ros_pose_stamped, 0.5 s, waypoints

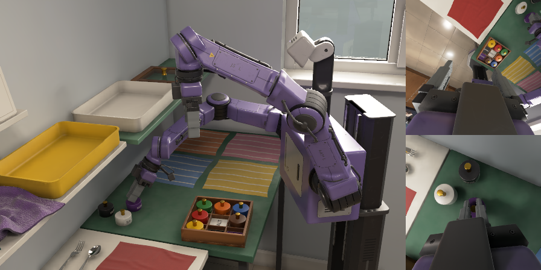R 675 -121 829, 56 12 -82, 21 -98 -1, 15. L 474 215 1231, 0 0 -100, 0 -100 0, 94. Base. Camera 557 1340 1709, -9 -91 -41, -99 11 -3
right_pose: {position: {x: 0.6748, y: -0.1209, z: 0.8292}, orientation: {x: -0.949, y: -0.098, z: -0.298, w: 0.033}}
right_gripper: {position: 0.0152}
left_pose: {position: {x: 0.4739, y: 0.2147, z: 1.2310}, orientation: {x: 1.000, y: 0.000, z: 0.000, w: 0.000}}
left_gripper: {position: 0.0940}
base: {forward: 0.0000, left: 0.0000, turn_left: 0.000}

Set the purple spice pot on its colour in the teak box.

right_pose: {position: {x: 0.6677, y: -0.1170, z: 0.8423}, orientation: {x: -0.948, y: -0.104, z: -0.298, w: 0.035}}
right_gripper: {position: 0.0004}
left_pose: {position: {x: 0.4738, y: 0.2147, z: 1.2310}, orientation: {x: 1.000, y: 0.000, z: 0.001, w: 0.000}}
base: {forward: 0.0002, left: 0.0000, turn_left: 0.001}
